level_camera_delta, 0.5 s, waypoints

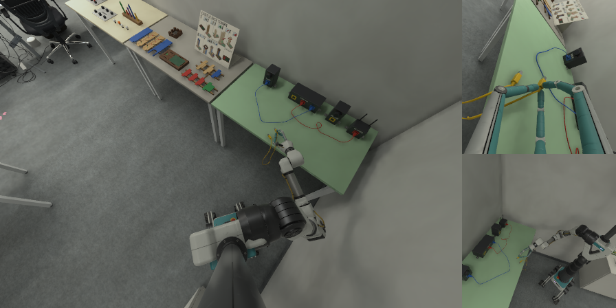R 322 1045 609, -16 47 87, 82 -43 38, 9, tips 0 -7 198, 13 8 200, -6 8 199. Base. Camera 1099, 0 92 40, 100 0 0

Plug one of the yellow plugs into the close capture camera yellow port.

R500500500500500500491t500506498i500500500m506491497 B500500500
